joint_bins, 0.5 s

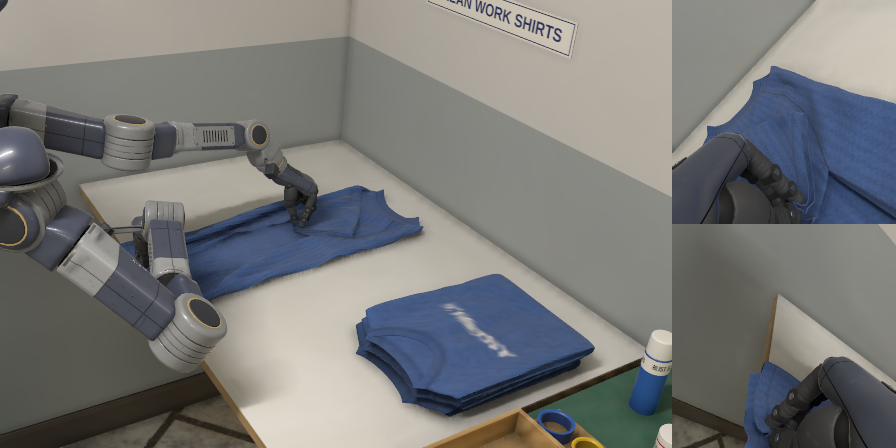R joints 38 54 -98 108 62 -44 -10, 360 71 820, 5 24 -97, 19 95 24, 0, tips 14 40 125, 24 49 125, 6 50 125, -10 43 56, -22 42 51. L joints -30 82 98 40 -69 -46 -37, 724 64 829, 1 0 -100, -96 28 -1, 0, tips 15 -38 125, 24 -49 125, 6 -49 126, -10 -43 56, -22 -42 51. Torso joints 511. Base. Camera -120 -1306 1692, 50 73 -47, 84 -54 7

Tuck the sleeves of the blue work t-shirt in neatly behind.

128 128 128 128 128 128 128 1 128 128 128 128 128 128 128 128 128 128 128 128 128 128 128 128 131 128 126 131 123 118 0 128 128 128 128 128 128 128 128 128 128 128 128 128 128 128 128 128 128 128
